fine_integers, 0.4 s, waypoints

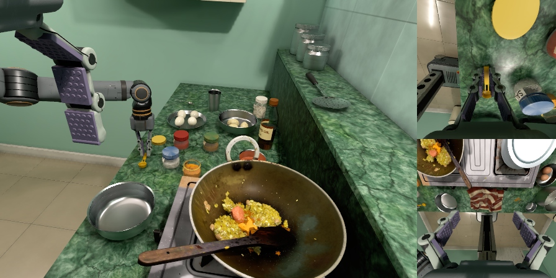R 607 24 435, 0 0 -100, 0 -100 0, 106. L 411 618 20, 3 -14 -99, 98 20 0, 10. Camera 718 -62 543, -9 84 -54, 99 13 4
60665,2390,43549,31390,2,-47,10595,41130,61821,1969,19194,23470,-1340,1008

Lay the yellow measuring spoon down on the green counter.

60683,2382,43546,31390,2,-51,10600,41084,61809,1991,19188,23470,-1349,3022
